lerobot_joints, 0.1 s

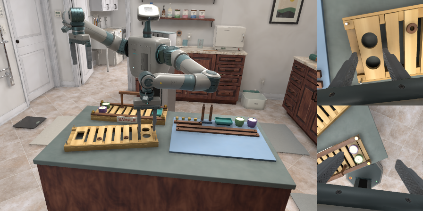R joints 119 12 -95 79 -62 96 -112, 603 1 318, 0 0 -100, 0 -100 0, 128. L joints 74 66 -69 104 85 -97 82, 561 447 55, 0 0 -100, 71 -70 0, 62. Torso joints 659. Base. Camera 1325 1126 636, -72 -57 -40, -63 78 2
{"right_j1.pos": 119.0, "right_j2.pos": 12.1, "right_j3.pos": -95.2, "right_j4.pos": 79.5, "right_j5.pos": -62.5, "right_j6.pos": 96.1, "right_j7.pos": -112.4, "right_grip.pos": 100, "left_j1.pos": 73.6, "left_j2.pos": 65.9, "left_j3.pos": -69.2, "left_j4.pos": 103.8, "left_j5.pos": 84.8, "left_j6.pos": -97.0, "left_j7.pos": 81.6, "left_grip.pos": 48, "t1.pos": 659.0, "forward.pos": 0.0, "left.pos": 0.0, "turn_left.pos": 0.0}

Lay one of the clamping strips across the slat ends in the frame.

{"right_j1.pos": 119.0, "right_j2.pos": 12.1, "right_j3.pos": -95.2, "right_j4.pos": 79.5, "right_j5.pos": -62.4, "right_j6.pos": 96.1, "right_j7.pos": -112.3, "right_grip.pos": 100, "left_j1.pos": 74.3, "left_j2.pos": 70.5, "left_j3.pos": -68.0, "left_j4.pos": 106.3, "left_j5.pos": 87.1, "left_j6.pos": -98.2, "left_j7.pos": 71.2, "left_grip.pos": 40, "t1.pos": 659.0, "forward.pos": 0.1, "left.pos": 0.0, "turn_left.pos": 0.0}
